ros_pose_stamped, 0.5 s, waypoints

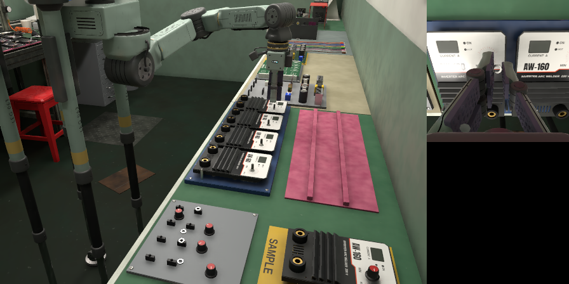R 636 165 886, 0 0 -100, -2 -100 0, 10. Base. Camera 735 -927 1264, -24 86 -45, 96 26 0
pose: {position: {x: 0.6362, y: 0.1653, z: 0.8856}, orientation: {x: 1.000, y: -0.008, z: 0.000, w: 0.002}}
gripper: {position: 0.0096}
base: {forward: 0.0000, left: 0.0000, turn_left: 0.000}

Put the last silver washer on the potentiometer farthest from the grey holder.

pose: {position: {x: 0.6393, y: 0.1797, z: 0.8725}, orientation: {x: 1.000, y: -0.005, z: 0.000, w: -0.002}}
gripper: {position: 0.0074}
base: {forward: -0.0003, left: 0.0001, turn_left: -0.001}
